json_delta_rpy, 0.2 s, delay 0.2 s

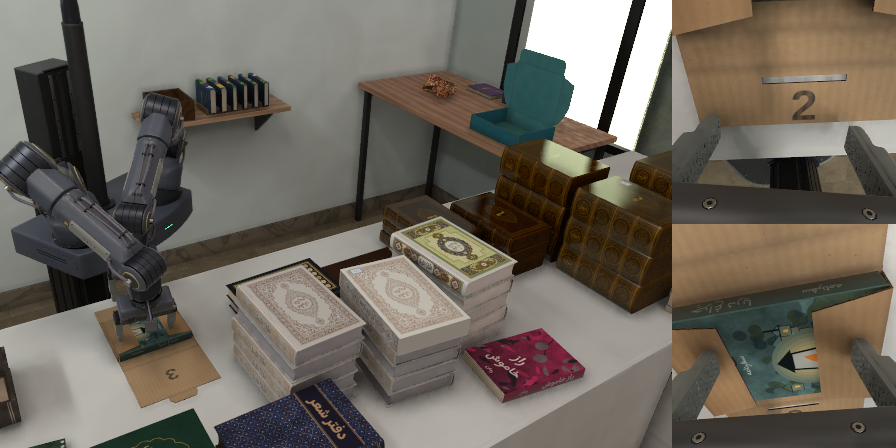R 461 -350 798, -28 20 -94, -58 -81 0, 101. L 336 -247 792, -13 5 -99, -60 -80 4, 95. Base. Camera 1304 -1157 1717, -37 79 -49, 89 45 5

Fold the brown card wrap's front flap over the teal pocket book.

{"right": {"position": {"x": 0.6, "y": 1.4, "z": 2.4}}, "left": {"position": {"x": -2.1, "y": -2.4, "z": -7.9}, "rotation": {"roll": 0.6, "pitch": 0.2, "yaw": 0.8}}}
